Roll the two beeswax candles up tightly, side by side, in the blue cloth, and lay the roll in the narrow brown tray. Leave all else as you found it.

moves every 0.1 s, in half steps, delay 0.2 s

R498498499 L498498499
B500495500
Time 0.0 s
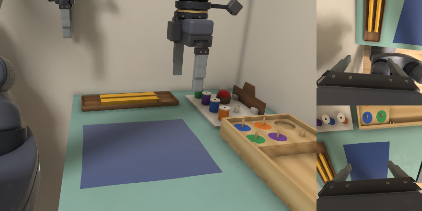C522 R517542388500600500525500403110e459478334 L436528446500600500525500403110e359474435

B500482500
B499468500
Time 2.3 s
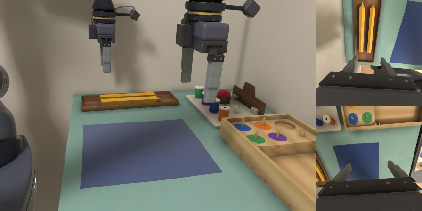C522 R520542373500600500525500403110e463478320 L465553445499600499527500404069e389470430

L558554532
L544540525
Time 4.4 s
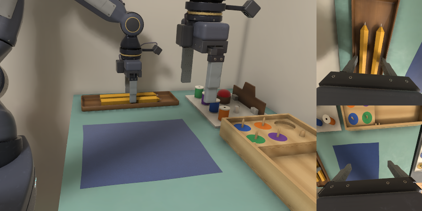C522 R520542373500600500525500403110e463478320 L481578454500600500527500404069e415477440

hold
L498498499500500500496
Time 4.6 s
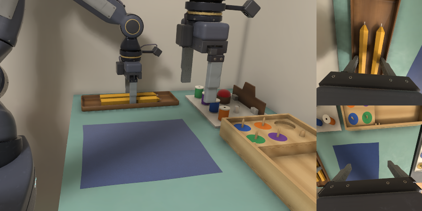C522 R520542373500600500525500403110e463478320 L481579454500600500527500404065e416477440

L499498497
L499498497500500500496
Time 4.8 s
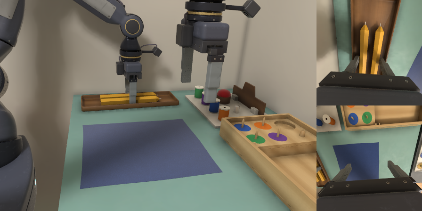C522 R520542373500600500525500403110e463478320 L481579454500600500527500404061e416477440

hold
L499498497500500500496
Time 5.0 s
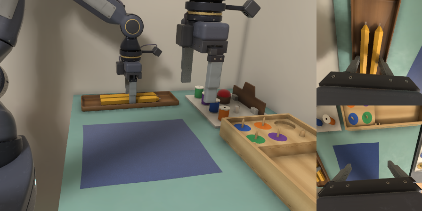C522 R520542373500600500525500403110e463478320 L481579454500600500527500404057e416477440

L499500497
L498504499500500500496
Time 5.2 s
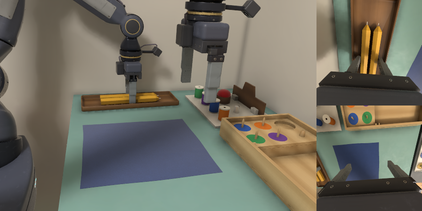C522 R520542373500600500525500403110e463478320 L481579454500600500527500404053e416477440

L498504499
L498504499500500500496
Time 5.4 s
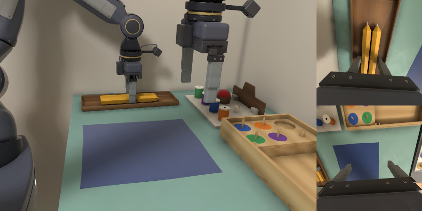C522 R520542373500600500525500403110e463478320 L481579454500600500527500404049e416477440

hold
L499500497501500498496
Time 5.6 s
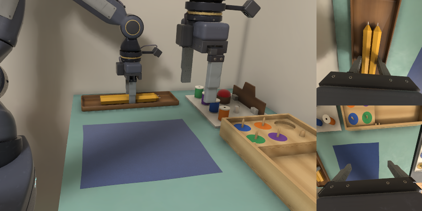C522 R520542373500600500525500403110e463478320 L481579454500600500527500404045e416477440

L499500497
L498498499500500500496
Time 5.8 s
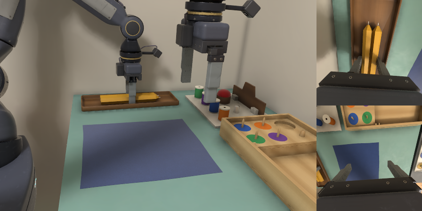C522 R520542373500600500525500403110e463478320 L481580454500600500527500404043e416478440

L498498499
L498498499500500500496
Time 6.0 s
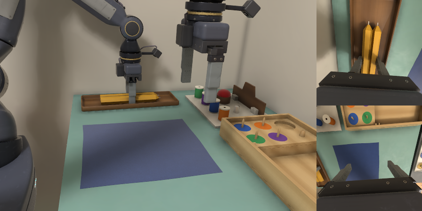C522 R520542373500600500525500403110e463478320 L481580454501600500527500404041e416477440

hold
hold
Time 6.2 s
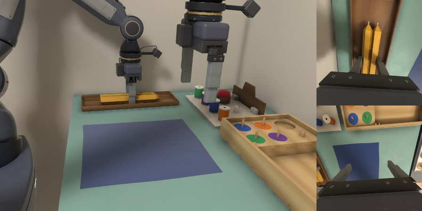C522 R520542373500600500525500403110e463478320 L481580454500600500527500404041e416478440

L499488497
R499500497500498500496 L500478496500502500500
R501504494500494500500 L502466487502508501500
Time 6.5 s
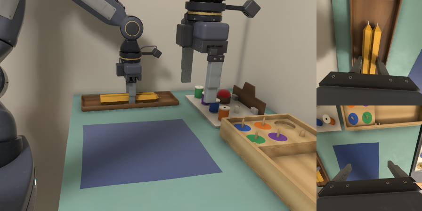C522 R520542373500600500525500403110e463478320 L481580454500600500527500404041e416477440

R505510487500486500500 L505462478502514501500
R511520479500472500496 L513466457503528499500
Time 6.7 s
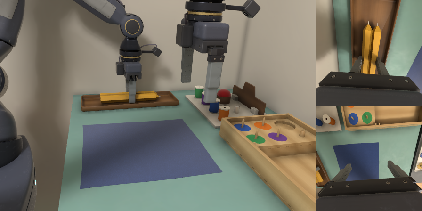C522 R520542373500600500526500403110e463478320 L481578454500600500527500404041e416477440

R515530470500460500500 L517478439501542498500
R520538465500454500496 L520486425503550499500
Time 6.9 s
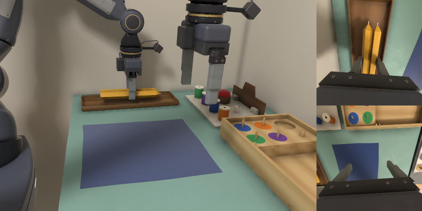C522 R521543372500600500530500405106e463478319 L481574452500600501522501403041e414476438

R522540462500450500500 L522490421504554497500
R523542460501446498496 L521490419504556497500
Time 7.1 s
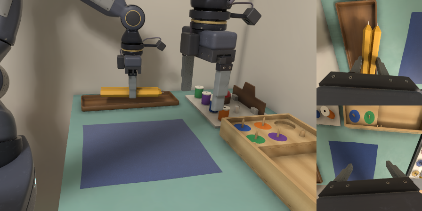C522 R522546370500600499543500410102e465479317 L483572446501600501508501400041e414476437

R520540461503446499500 L523490420503556499500
R519538463500446500496 L524492418503556499500
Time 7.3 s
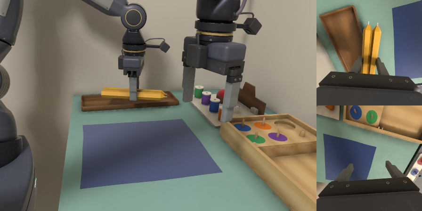C522 R524549367500600499554500416098e467479315 L485571440501600502495502400041e415475436

R519534467500448500500 L524496418503556499500
R515528474500448500496 L522502417502556496500
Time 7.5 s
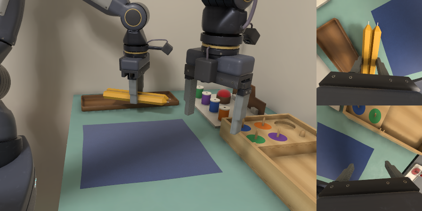C522 R527554363500600500569500428094e468480312 L487570432503600503475503403041e417475435

R511520479500448500500 L523506420502556496500
R506516483500446500496 L524508418503556499500
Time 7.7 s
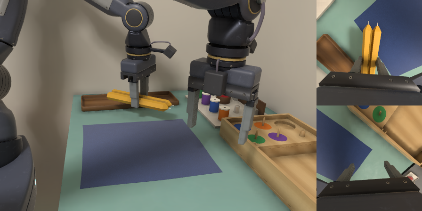C522 R529557359500600500582500442090e470481310 L490570424503600503456504410041e420476434

R505514485500446500500 L524510418503556499500
R506512488500448500496 L523510420504554497500
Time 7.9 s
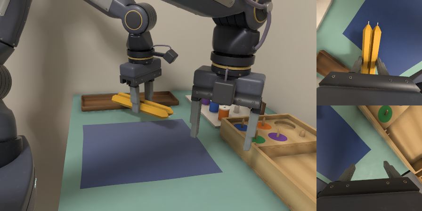C522 R531561357500600500593500463086e472482309 L493571414505600503435506424041e423476433

R506512488500448500500 L520512421502554496500
R505514491501454498496 L518512429501548498500
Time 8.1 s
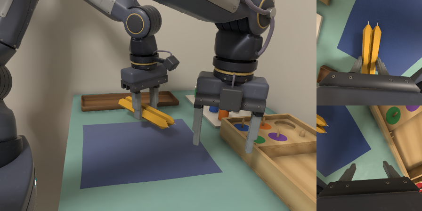C522 R531562355500600500598500481082e473483307 L496572405506600503421507439041e428478432

R503516495501460498500 L517516439501542498500
R500516500500472500496 L513520457501530498500
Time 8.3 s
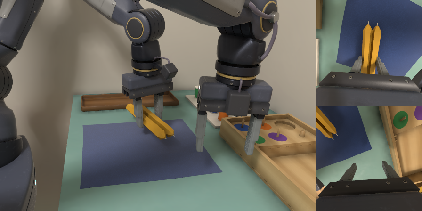C522 R532564354500600500600500500078e474484306 L498573397507600503411508456041e432479430

R497514505500484500500 L506522476501516498500
R497510510500494500496 L501518489500506500500
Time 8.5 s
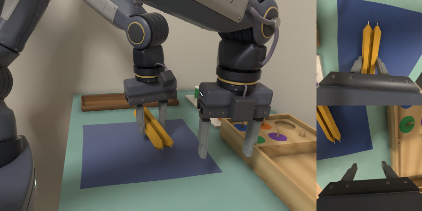C522 R533565353500600500599500512074e475485305 L499575392508600502406508467041e437481428

R495508509 L499512497500502500500
R497504505500500500496 L497506501
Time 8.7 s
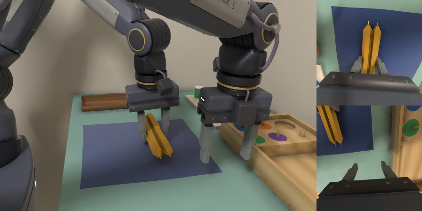C522 R533567354500600500598500522070e476485305 L501578387509600502403509477041e439482427

L497502501
R498498499500500500496
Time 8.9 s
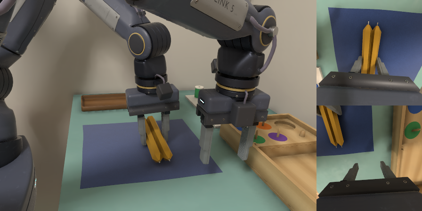C522 R533568355500600500597500522066e476486305 L501579387509600502403509478041e440483426

hold
R498498499500500500496
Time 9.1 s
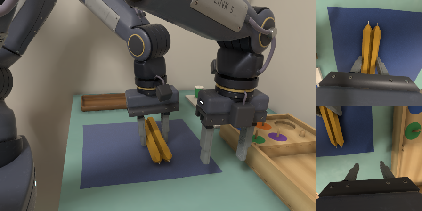C522 R533568355500600500597500523062e476486306 L501580387509600502403509478041e440483427

hold
R497498501500500500496 L497498501
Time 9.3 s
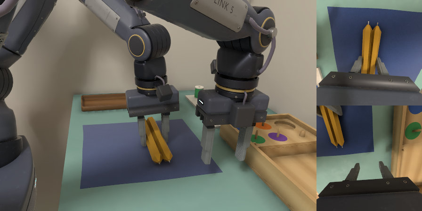C522 R533568355500600500597500522058e476486305 L501580387509600502403509478041e441483426

R496496500 L496498503
R496496500500500500496
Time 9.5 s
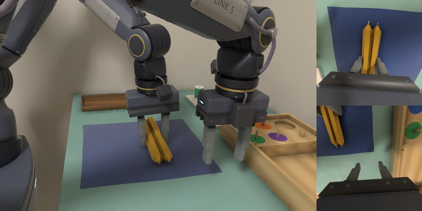C522 R533568355500600500597500523054e476486305 L501580387509600502403509478040e441483426

R498498499
R498500499501500498496
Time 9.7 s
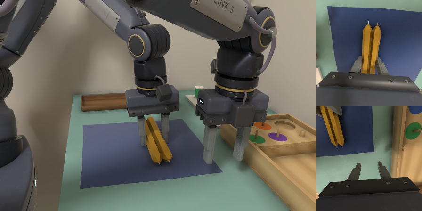C522 R533568355499600500597501523050e476486306 L501580387509600502403509478040e440483427

hold
R498498499500500500496
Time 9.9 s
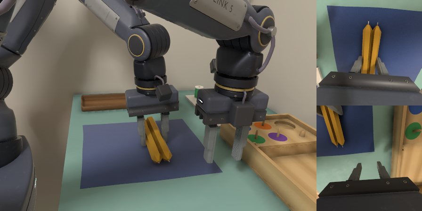C522 R532568355499600500597501523046e476486305 L501580387509600502403509478040e440483427

R500498500500500500484 L498498499500500500513
L498500499
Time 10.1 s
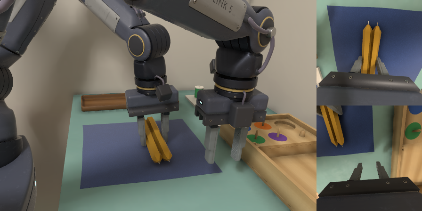C522 R532568355500600500597500523042e476485305 L501580387509600502403509478040e440483427

hold
L498498499
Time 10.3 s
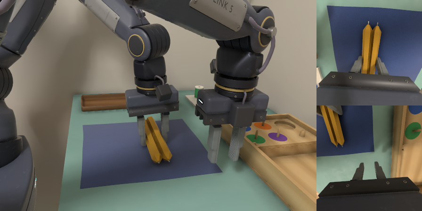C522 R532568355500600500597500523031e476486305 L501580387509600502403509478040e440483427

R496500503 L500490500
R495506509 L498478499499500506500
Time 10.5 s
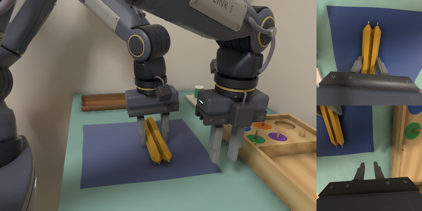C522 R533568355500600500597500523026e476486305 L501580387508600502403509478040e440483427

R494514520 L504470506497500510500
R493520532 L515466519496500512500
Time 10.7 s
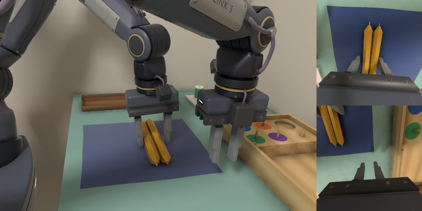C522 R532568355500600500597500522026e476486305 L501579387508600502403509478054e440483427

R489520544 L529470540497500510481
R488516550 L544482558
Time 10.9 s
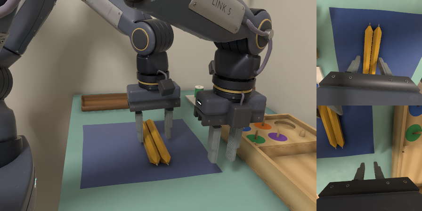C522 R532570357500600500597500522026e477486307 L501576388505600501403505478054e440483427

R487514552 L554496570501500503473
R487514552 L559508573e533536524
